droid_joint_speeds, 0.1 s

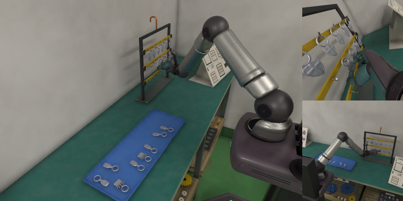R joints 28 56 -9 85 8 -35 80, 684 -400 965, 94 -2 -33, -1 -100 0, 16, tips 17 25 107, 18 68 107, 6 45 63, -10 42 56, -22 42 51. Torso joints 675. Base. Camera 148 719 1496, 40 -74 -54, -89 -46 -1

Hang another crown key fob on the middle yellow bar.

[0.00, 0.05, 0.01, -0.02, 0.01, -0.03, 0.00, 0.99, 0.000, 0.000, 0.000, 0.000, 0.000, 0.000, 0.000, 0.000, 0.000, 0.000, 0.000, 0.000, 0.000, 0.000, 0.000, 0.000, 0.000, 0.000, 0.00]
